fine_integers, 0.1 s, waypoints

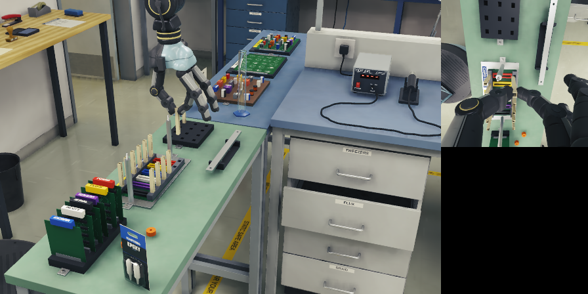R 614 -219 917, 5 -4 -100, 76 -65 6, 1, tips 0 -13 175, 30 95 176, 0 11 177, -30 95 176. Camera 258 -1472 1470, 32 83 -46, 93 -36 0
61391,-21935,91748,28036,12882,439,78,0,-1301,17465,3034,9495,17578,0,1106,17724,-3034,9500,17624

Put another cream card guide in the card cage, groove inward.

58842,-26316,88250,28520,13059,-1,0,0,1490,15810,3034,9453,17597,0,-3201,14924,-3034,9500,17645
